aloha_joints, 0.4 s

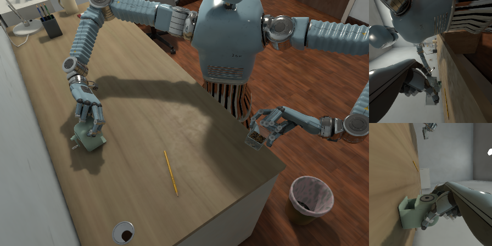R joints -50 94 43 100 18 32 21, 553 -425 828, 73 -20 -65, 45 86 24, 63, tips 16 44 129, 25 123 128, 6 124 128, -10 64 57, -22 62 51. L joints 73 97 -72 105 1 66 16, 483 154 837, 55 -62 -56, 62 75 -23, 31, tips 16 -52 129, 16 -129 128, 7 -70 67, -9 -64 58, -22 -63 51. Torso joints 174. Camera 1003 56 1487, -62 -18 -77, -21 98 -6
[1.278, 1.685, -1.262, 1.841, 0.019, 1.146, 0.287, 0.28, 0.016, -0.052, 0.129, 0.016, -0.129, 0.128, 0.007, -0.070, 0.067, -0.009, -0.064, 0.058, -0.022, -0.063, 0.051, -0.866, 1.637, 0.759, 1.742, 0.311, 0.560, 0.366, 0.59, 0.016, 0.044, 0.129, 0.025, 0.123, 0.128, 0.006, 0.124, 0.128, -0.010, 0.064, 0.057, -0.022, 0.062, 0.051, 0.174]

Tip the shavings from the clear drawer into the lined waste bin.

[1.190, 1.794, -1.285, 1.692, -0.065, 1.355, 0.227, 0.14, 0.016, -0.069, 0.128, 0.019, -0.100, 0.125, 0.008, -0.070, 0.067, -0.010, -0.065, 0.057, -0.021, -0.063, 0.051, -0.866, 1.637, 0.759, 1.743, 0.311, 0.557, 0.366, 0.44, 0.017, 0.060, 0.129, 0.024, 0.107, 0.127, 0.007, 0.109, 0.125, -0.010, 0.065, 0.057, -0.022, 0.062, 0.051, 0.174]
